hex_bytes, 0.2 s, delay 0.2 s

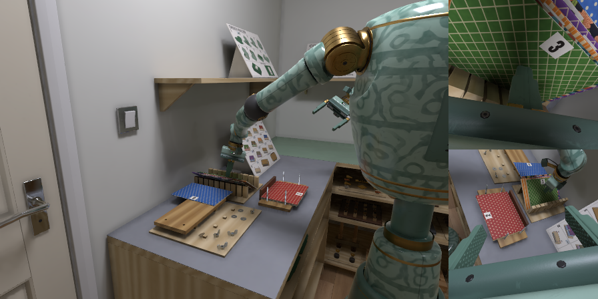R 452 177 1212, -81 50 -31, -57 -54 62, 110. L 17 428 1193, -24 97 -6, -97 -24 6, 0. Base. Camera 507, 0 25 97, 100 0 0

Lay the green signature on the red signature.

8008008008008008000008007FF813800800800FFA800800800
